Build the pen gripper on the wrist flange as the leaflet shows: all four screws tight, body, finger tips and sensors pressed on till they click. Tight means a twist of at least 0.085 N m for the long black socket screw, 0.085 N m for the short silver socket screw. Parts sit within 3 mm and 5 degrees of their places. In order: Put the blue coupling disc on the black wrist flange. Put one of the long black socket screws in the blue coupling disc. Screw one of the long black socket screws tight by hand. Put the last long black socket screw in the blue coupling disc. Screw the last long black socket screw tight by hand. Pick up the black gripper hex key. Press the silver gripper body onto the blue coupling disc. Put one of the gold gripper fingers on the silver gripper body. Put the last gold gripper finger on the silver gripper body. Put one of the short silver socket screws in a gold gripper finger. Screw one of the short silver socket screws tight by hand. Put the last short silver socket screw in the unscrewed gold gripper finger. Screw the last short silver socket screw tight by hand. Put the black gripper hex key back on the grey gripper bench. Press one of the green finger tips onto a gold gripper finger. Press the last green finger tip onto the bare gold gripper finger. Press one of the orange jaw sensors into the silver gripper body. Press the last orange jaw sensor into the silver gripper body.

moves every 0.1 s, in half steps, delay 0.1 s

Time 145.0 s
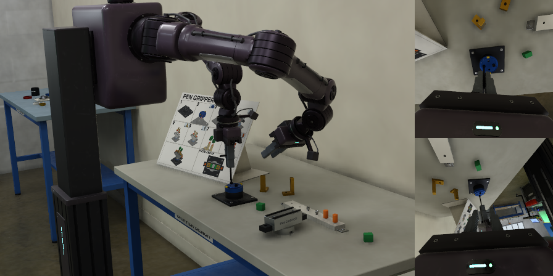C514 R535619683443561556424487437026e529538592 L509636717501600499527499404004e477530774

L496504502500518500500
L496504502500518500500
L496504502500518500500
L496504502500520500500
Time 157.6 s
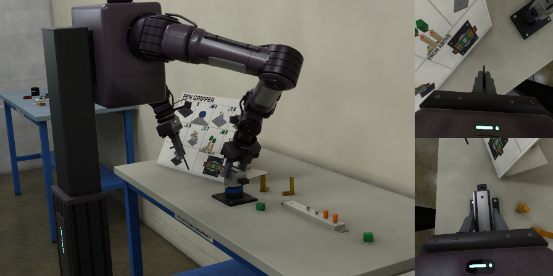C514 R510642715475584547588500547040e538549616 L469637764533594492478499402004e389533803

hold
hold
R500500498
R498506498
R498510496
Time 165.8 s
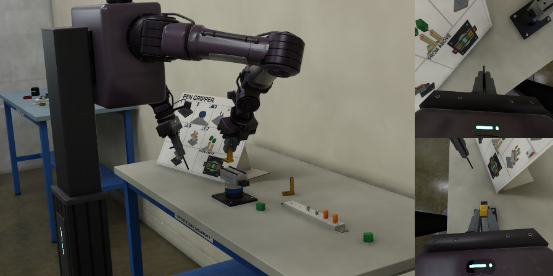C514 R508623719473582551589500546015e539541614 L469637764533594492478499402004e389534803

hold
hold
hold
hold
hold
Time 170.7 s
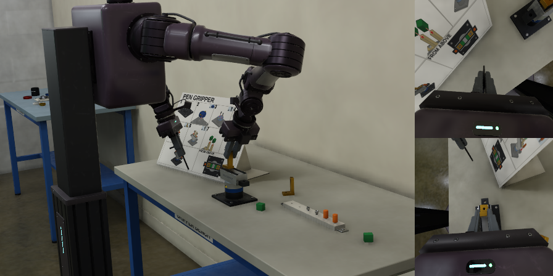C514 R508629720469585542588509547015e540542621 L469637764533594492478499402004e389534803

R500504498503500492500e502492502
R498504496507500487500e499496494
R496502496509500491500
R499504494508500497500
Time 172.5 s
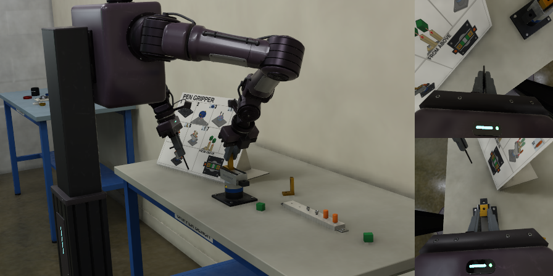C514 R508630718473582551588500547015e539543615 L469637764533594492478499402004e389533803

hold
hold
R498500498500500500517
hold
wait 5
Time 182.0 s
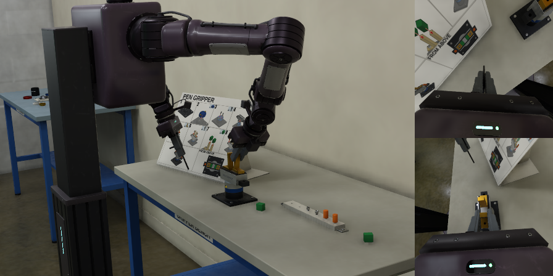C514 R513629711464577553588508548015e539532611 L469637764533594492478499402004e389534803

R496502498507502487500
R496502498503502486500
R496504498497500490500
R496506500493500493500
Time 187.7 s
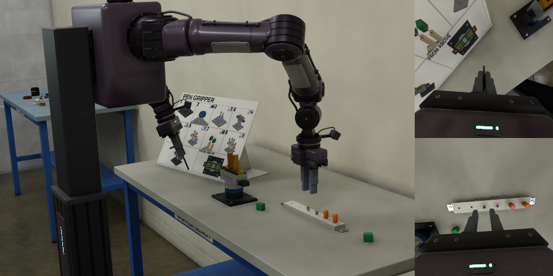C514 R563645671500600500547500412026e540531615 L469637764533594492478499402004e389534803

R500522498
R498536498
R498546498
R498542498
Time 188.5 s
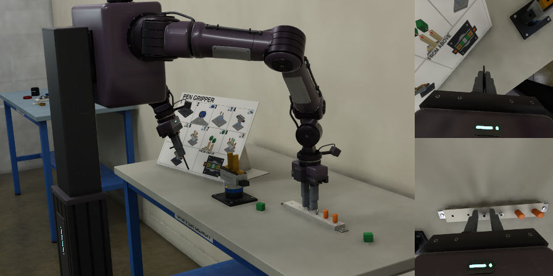C514 R563657671500600500548500412026e540538620 L469637764533594492478499402004e389534803

hold
hold
hold
hold
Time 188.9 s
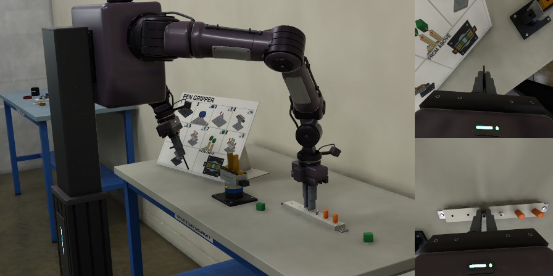C514 R563657671500600500548500412009e540538620 L469637764533594492478499402004e389534803

hold
R498490500
R498478500500502500500
R489460505500514500500
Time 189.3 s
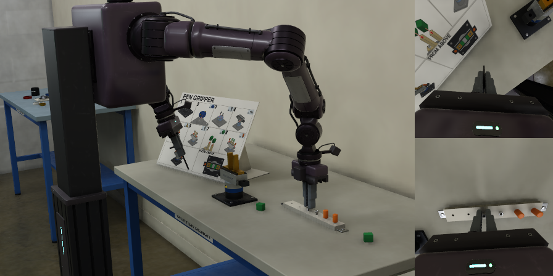C514 R563656671500600500547500412009e540538619 L469637764533594492478499402004e389534803

R476444514500530500500
R465442523500542500500
R453450529500550500500e502486502
R446456537500552500500
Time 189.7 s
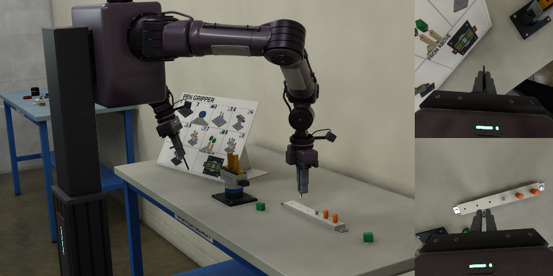C514 R557644675500600500524500403009e540534616 L469637764533594492478499402004e389534803

R442460540500552502500
R440464540500554502500
R437468542500554500500
R435470544500552500500
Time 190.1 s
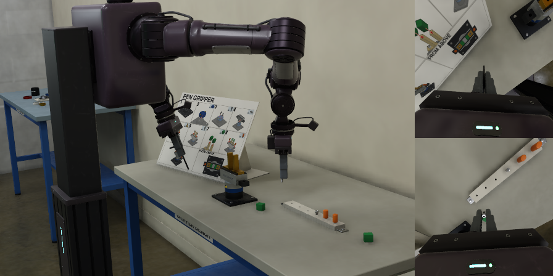C514 R545636684500600500483500401009e541533618 L469637764533594492478499402004e389534803

R435470544500552502500
R435470544500552502500e506502543
R437474542500552500500e505498551
R439478542500554500500e504486561
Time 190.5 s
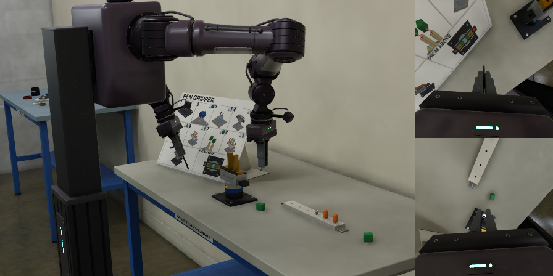C514 R532630693500600500451500413009e542534625 L469637764533594492478499402004e389534803

R442480540500554500500e504474563
R446490535500552500500e500480560
R453502529500546500500e497502550
R470514517500530502500e497516532
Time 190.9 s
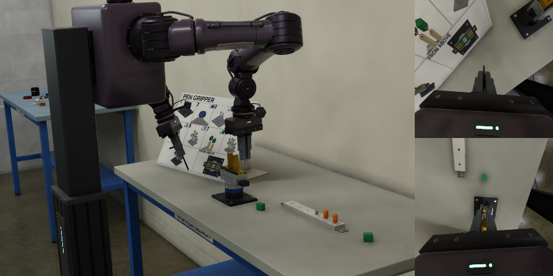C514 R518627703500600500418500443009e542530638 L469637764533594492478499402004e389534803

R487524505500516502500e499518514
R498518500502506500500
R498508498
hold
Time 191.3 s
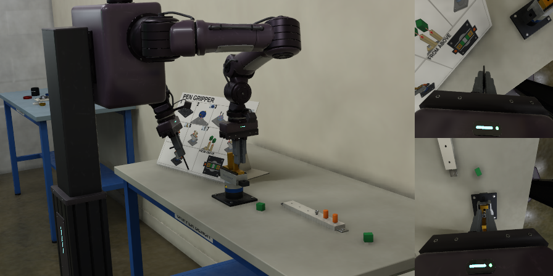C514 R516630705500600500412500452009e542533642 L469637764533594492478499402004e389534803

hold
hold
hold
hold
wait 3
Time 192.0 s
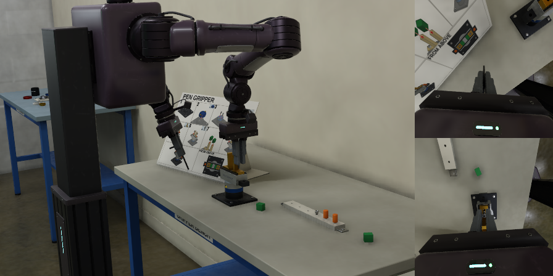C514 R516631705500600500412500452009e542533642 L469637764533594492478499402004e389534803

R500500496
R501504494
R501508494
R500510496
R498510498
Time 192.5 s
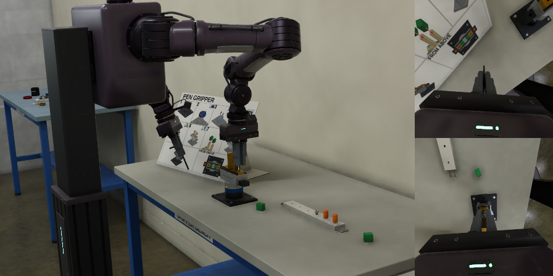C514 R516632704500600500412500452009e542534642 L469637764533594492478499402004e389534803

R498510498
R500510498
R500508498
R498508496
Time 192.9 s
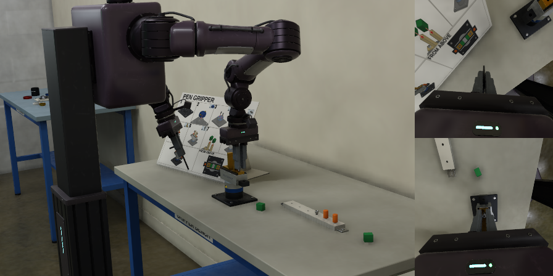C514 R516635705500600500412500452009e542535642 L469637764533594492478499402004e389534803

R498510496
R500508496
R500498498
hold
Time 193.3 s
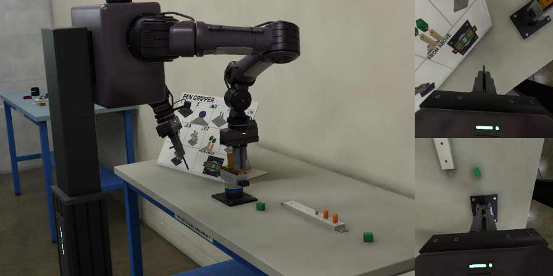C514 R516636705500600501412500452009e541536642 L469637764533594492478499402004e389534803

hold
hold
hold
hold
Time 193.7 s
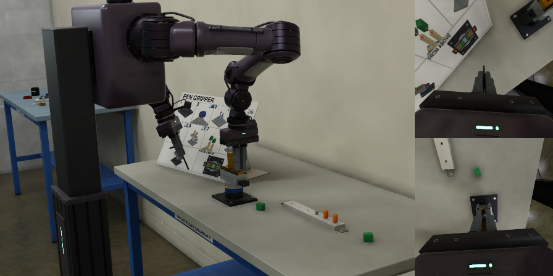C514 R516635705500600500412500452009e541536642 L469637764533594492478499402004e389534803

R498500496500536500500
R496502496500574500500
R494502495500586500500
R496502498500580500514e498516498
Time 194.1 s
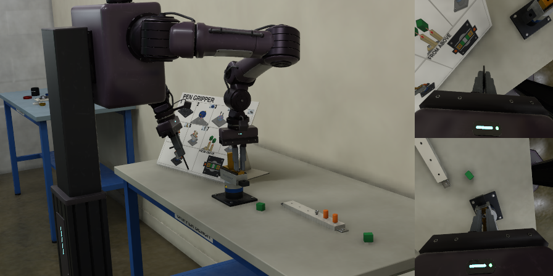C514 R515636704500600500401500486009e541538641 L469637764533594492478499402004e389534803

R498502498500548500508
R500502496500516500500
R500502496
hold
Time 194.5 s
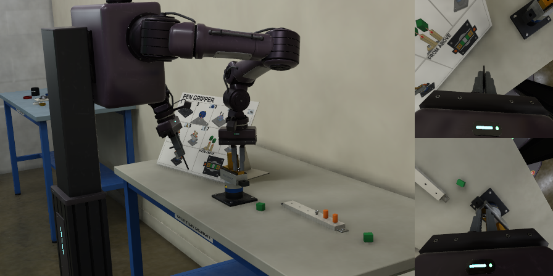C514 R515636704500600500401500515009e541540641 L469637764533594492478499402004e389534803

R498498498
R498498498500492500500
R500496498500452500500
R502496498500410500500
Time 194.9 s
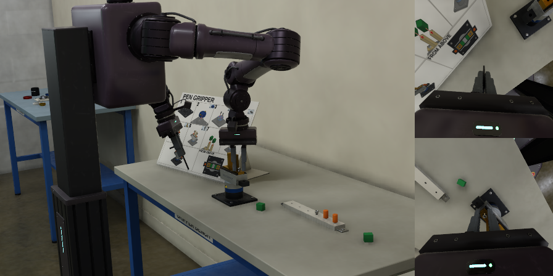C514 R515636704500600500400500508017e541540641 L469637764533594492478499402004e389534803

R504498498500392500500e503470512
R506500499500388498500
R504498502500388500500
R502498502500396500484
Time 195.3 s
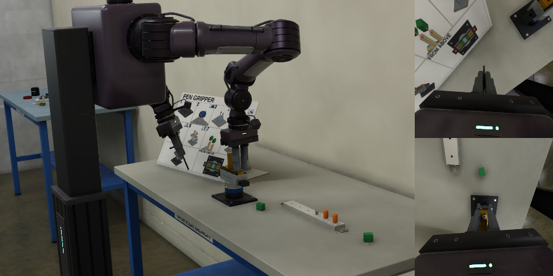C514 R516636705500600500426500433017e541535643 L469637764533594492478499402004e388534803

R500500500502436500500
R498500498502478500500
hold
R500498496
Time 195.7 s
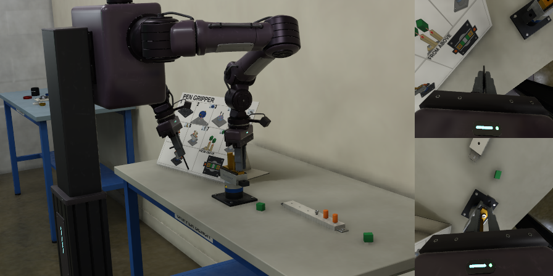C514 R516636705500600500458500409010e541532644 L469637764533594492478499402004e388534803

hold
R498498496500508500500
R499498494500548500500e500504498
R497498494500590500500
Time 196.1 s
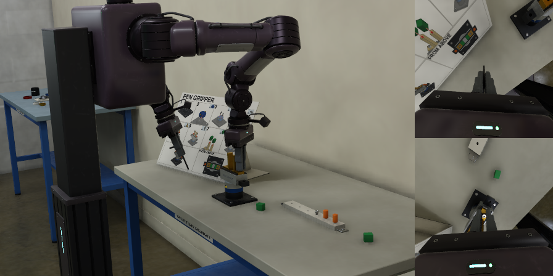C514 R516636705500600500456500410009e541532644 L469637764533594492478499402004e388534803

R495498493498608500500
R495498493500612500500
R494498495500612500500e499522492
R494498495500604500514e498510502
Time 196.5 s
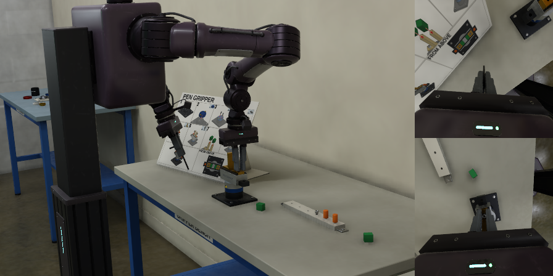C514 R515636704500600500403500476009e541538642 L469637764533594492478499402004e388534803

R496498496500564500507
R498498496500522500500
hold
hold
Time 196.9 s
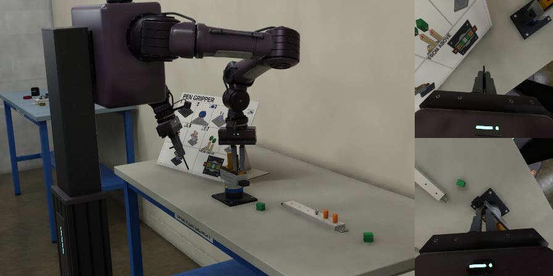C514 R515636704500600500401500516010e541539641 L469637764533594492478499402004e389534803

hold
R498500498500492500500
R500500500500452500500e501486508
R504498500500410500500
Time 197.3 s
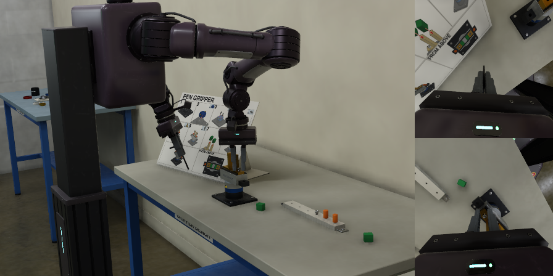C514 R515636704500600500401500514016e541539642 L469637764533594492478499402004e389534803

R506498499500390500500
R504500498500388500500e501470512
R504498500500388500500
R502498502500396500484
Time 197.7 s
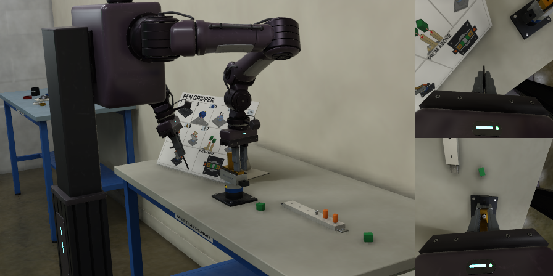C514 R516636705501600500426500433016e541533644 L469637764533594492478499402004e389534803

R500500500500436500500
R500498498502478500500
hold
R500498496500500500500
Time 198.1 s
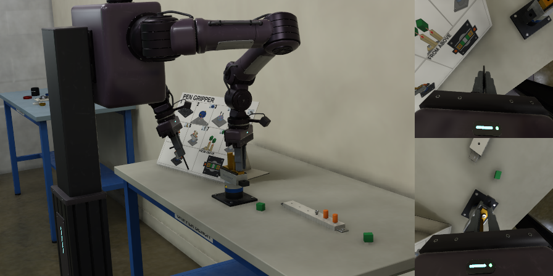C514 R516636705500600500458500409014e541530646 L469637764533594492478499402004e389534803

hold
R498500496500508500500
R497500494500548500500e500508498
R497500494500590500500
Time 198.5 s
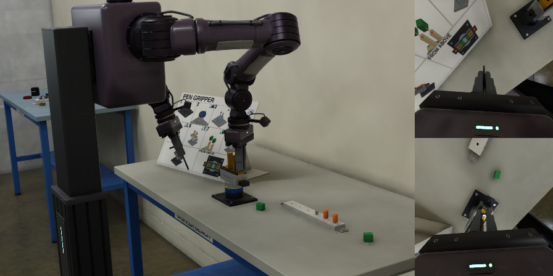C514 R516636705500600500451500413009e541530645 L469637764533594492478499402004e389534803

R495500493500608500500
R495500493500612500500e499528492
R494500495500612500500
R494500497500604500514
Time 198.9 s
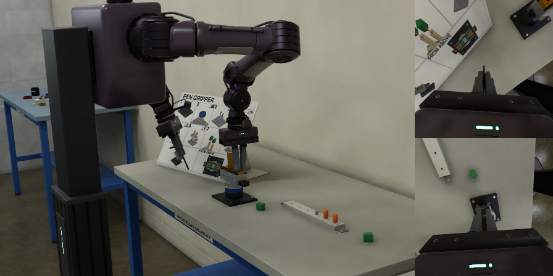C514 R515636704501600500403500476009e541535643 L469637764533594492478499402004e389534803

R496500498500564500507
R498500498500522500500
hold
hold
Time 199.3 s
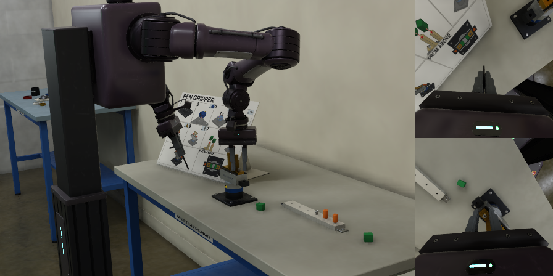C514 R515636704501600500401501516023e541539642 L469637764533594492478499402004e389534803

R498498498
hold
hold
hold
hold
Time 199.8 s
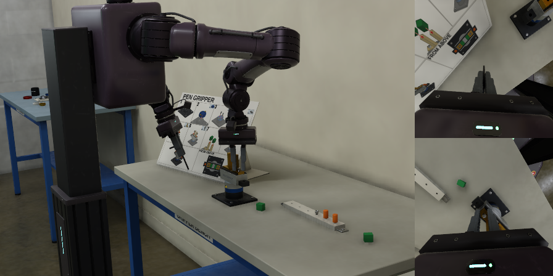C514 R515636704500600500401501516016e541539642 L469637764533594492478499402004e389534803

R500500498500492500500
R502500498500452500500e501486506
R502498498502410500500
R504498498502392500500e501470510
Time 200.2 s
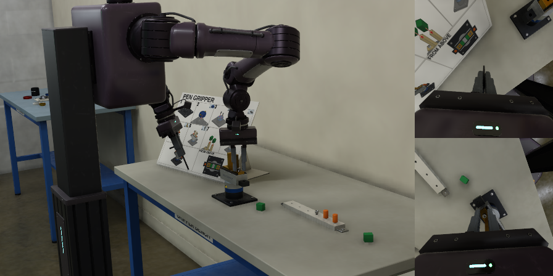C514 R515636704500600500400500490016e541538642 L469637764533594492478499402004e389534803

R504498498500388500500
R504498500500388500500
R502500502500396500484
R502498500500436500500
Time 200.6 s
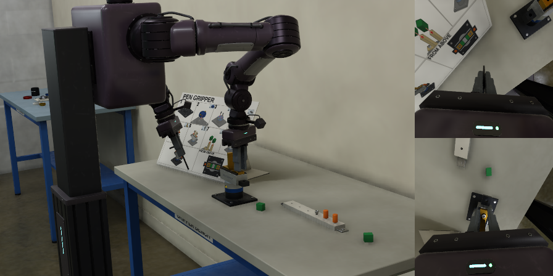C514 R516636705500600500441500419016e541532644 L469637764533594492478499402004e388534803

R500498498500478500500
hold
hold
hold
R498500496500508500500
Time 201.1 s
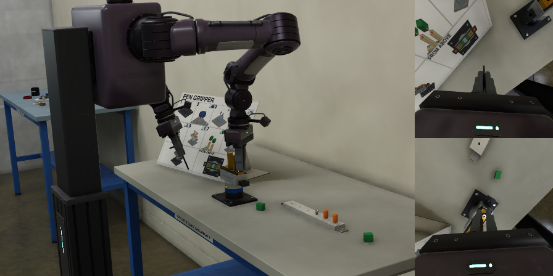C514 R516636705500600500458500409009e541531646 L469637764533594492478499402004e388534803

R499500494500548500500e500506498
R497500494500590500500
R495500493500608500500
R495500493500612500500
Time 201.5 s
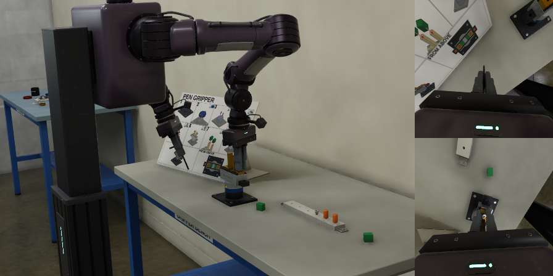C514 R516636705500600500429500430009e541532644 L469637764533594492478499402004e388534803

R494500495500612500500e499524492
R494500495500604500500
R496500496500566500500
hold
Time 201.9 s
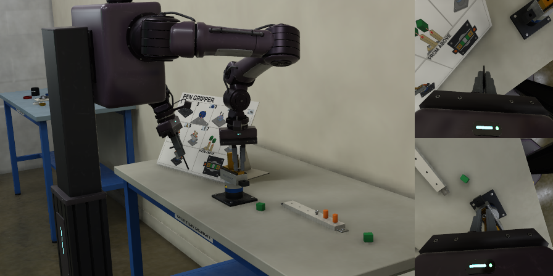C514 R515636704500600500400500506009e541538642 L469637764533594492478499402004e389534803

hold
hold
R500500496500500500514
R500500496500500500507
hold
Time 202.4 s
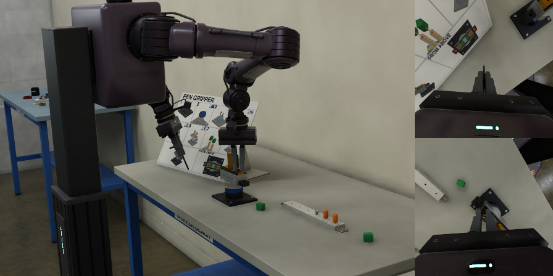C514 R515636704500600500401500516009e541539641 L469637764533594492478499402004e389534803

hold
R500498498500474500500
R500498500500428500500e501480514
R502498500500398500500
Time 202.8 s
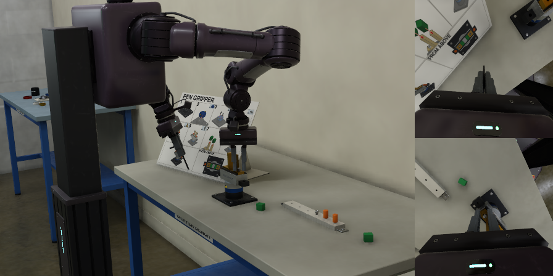C514 R515636704500600500400500501016e541539641 L469637764533594492478499402004e389534803

R504498500500388500500
R504498500502388500500e498472516
R504498500502388500500
R502498500500412500484
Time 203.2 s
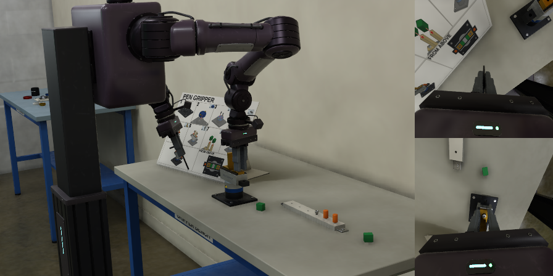C514 R516636705500600500433500425016e541533644 L469637764533594492478499402004e389534803

R500500500500460500500
hold
hold
R498498496
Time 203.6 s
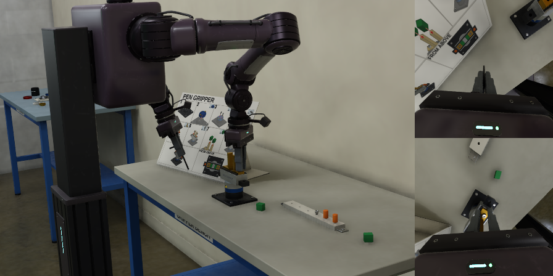C514 R516636705500600500457500410015e541530646 L469637764533594492478499402004e389534803

hold
R498498496500498500500
hold
R498498496500526500500
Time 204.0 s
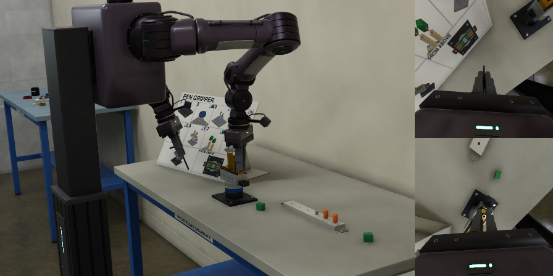C514 R516636705500600500458500409009e541530646 L469637764533594492478499402004e389534803

R497498494500572500500
R495498493500602500500e501522488
R495498493500610500500
R494498495500612500500
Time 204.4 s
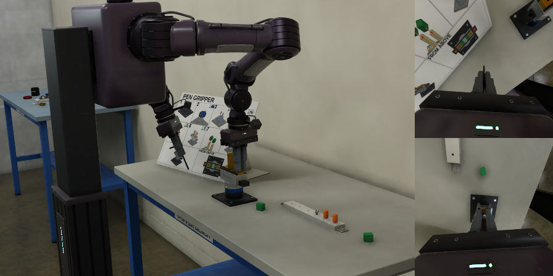C514 R516636705500600500415500447009e541534644 L469637764533594492478499402004e389534803

R494498495500612500500e499524492
R494498495500586500515
R496498498500542500507
hold
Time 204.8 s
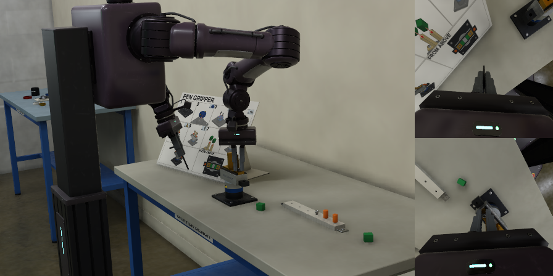C514 R515636704500600500401500511009e541539642 L469637764533594492478499402004e388534803

hold
R500498496
hold
R500500498500474500500
